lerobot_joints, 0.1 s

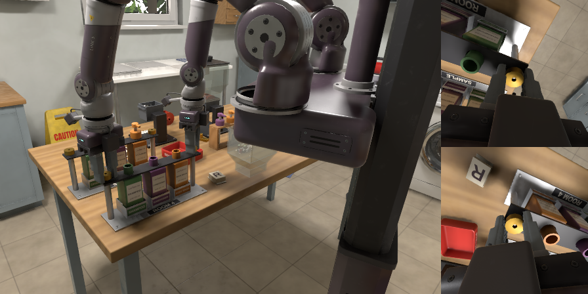R joints -26 34 42 94 1 10 -168, 362 -44 137, 0 0 -100, -23 97 0, 27. L joints 3 42 35 84 1 19 168, 455 210 137, 1 -1 -100, 14 99 0, 27. Torso joints 883. Base. Camera -103 690 521, 41 -82 -40, -88 -46 3
{"right_j1.pos": -25.7, "right_j2.pos": 34.1, "right_j3.pos": 42.1, "right_j4.pos": 93.8, "right_j5.pos": 0.6, "right_j6.pos": 9.7, "right_j7.pos": -168.4, "right_grip.pos": 28, "left_j1.pos": 3.2, "left_j2.pos": 42.3, "left_j3.pos": 34.8, "left_j4.pos": 83.6, "left_j5.pos": 1.1, "left_j6.pos": 18.8, "left_j7.pos": 167.9, "left_grip.pos": 29, "t1.pos": 883.4, "forward.pos": 0.0, "left.pos": 0.0, "turn_left.pos": 0.0}

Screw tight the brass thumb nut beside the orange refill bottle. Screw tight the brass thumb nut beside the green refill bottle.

{"right_j1.pos": -25.6, "right_j2.pos": 34.2, "right_j3.pos": 42.0, "right_j4.pos": 93.9, "right_j5.pos": 0.6, "right_j6.pos": 9.7, "right_j7.pos": -160.9, "right_grip.pos": 20, "left_j1.pos": 3.2, "left_j2.pos": 42.4, "left_j3.pos": 34.8, "left_j4.pos": 83.4, "left_j5.pos": 1.2, "left_j6.pos": 19.0, "left_j7.pos": 160.8, "left_grip.pos": 20, "t1.pos": 883.4, "forward.pos": -0.1, "left.pos": -0.2, "turn_left.pos": 0.0}
